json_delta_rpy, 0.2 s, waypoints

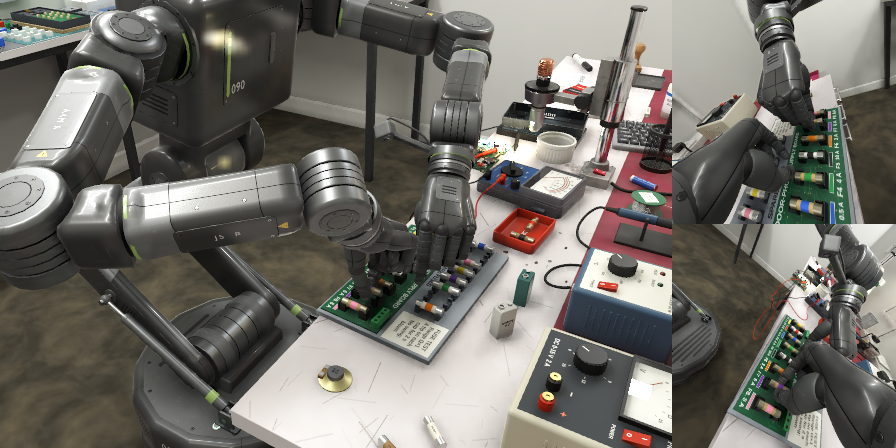R 451 -221 34, 0 0 -100, 8 100 0, 0, tips 15 36 124, 16 55 125, 7 45 63, -10 43 56, -22 42 51. L 492 -150 27, -6 -26 -96, -42 88 -22, 2, tips 15 -35 124, 16 -59 125, 6 -44 74, -10 -40 66, -21 -39 60. Base. Camera 725 -779 516, -43 73 -53, 87 50 -1

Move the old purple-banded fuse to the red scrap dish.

{"right": {"position": {"x": -1.3, "y": 0.5, "z": 11.9}, "rotation": {"roll": -0.1, "pitch": 0.1, "yaw": 0.0}, "thumb": {"thumb_x": 3.4, "thumb_y": 27.5, "thumb_z": -12.7}, "index": {"index_x": 4.7, "index_y": -24.7, "index_z": -12.7}, "middle": {"middle_x": -0.1, "middle_y": -0.4, "middle_z": 0.7}, "ring": {"ring_x": -0.3, "ring_y": -0.1, "ring_z": 0.3}, "little": {"little_x": 0.4, "little_y": 0.0, "little_z": -0.1}}, "left": {"position": {"x": -1.8, "y": 2.3, "z": -7.8}, "rotation": {"roll": 0.4, "pitch": 0.3, "yaw": 0.0}, "grip": 0.19, "thumb": {"thumb_x": -2.0, "thumb_y": 16.6, "thumb_z": 2.8}, "index": {"index_x": -0.2, "index_y": -0.5, "index_z": 0.1}, "middle": {"middle_x": 0.0, "middle_y": 0.1, "middle_z": 0.0}, "ring": {"ring_x": 0.0, "ring_y": 0.0, "ring_z": 0.1}, "little": {"little_x": 0.3, "little_y": 0.0, "little_z": 0.1}}, "base": {"forward": -0.1, "left": 0.2, "turn_left": 0.0}}
